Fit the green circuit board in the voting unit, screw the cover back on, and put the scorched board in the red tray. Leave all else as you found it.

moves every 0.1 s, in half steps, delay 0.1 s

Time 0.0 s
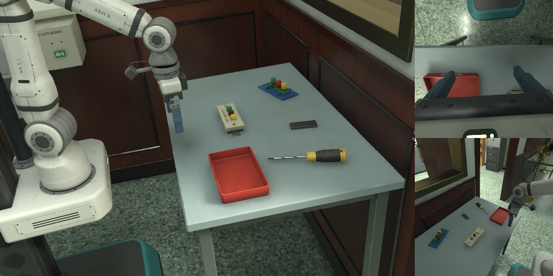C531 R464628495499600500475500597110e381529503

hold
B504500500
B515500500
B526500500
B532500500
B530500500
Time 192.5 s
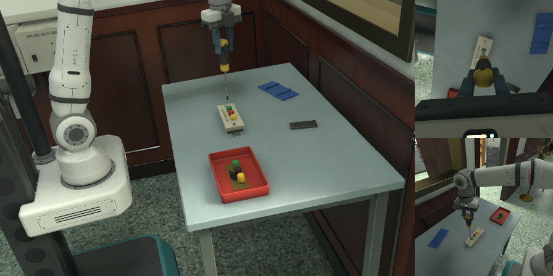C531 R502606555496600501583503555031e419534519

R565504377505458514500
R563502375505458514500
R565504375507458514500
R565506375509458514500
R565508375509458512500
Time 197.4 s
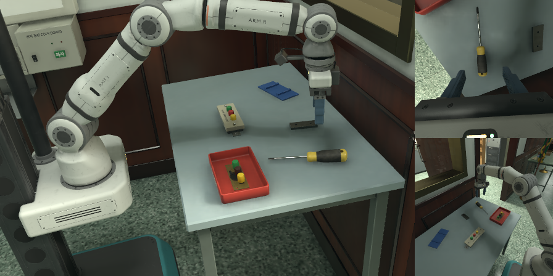C531 R555626483501600507515493599069e463561494

hold
hold
hold
hold
hold
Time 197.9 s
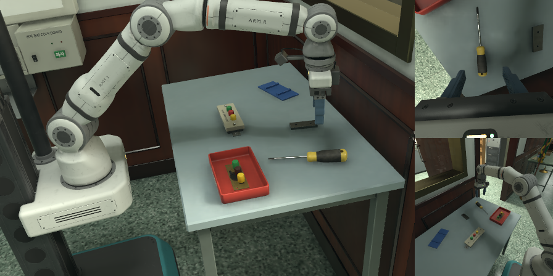C531 R555626483501600507515493599069e464561494

hold
hold
hold
hold
hold
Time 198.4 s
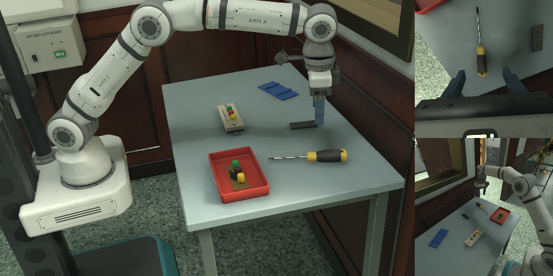C531 R555626483501600507515493599069e464561494

done
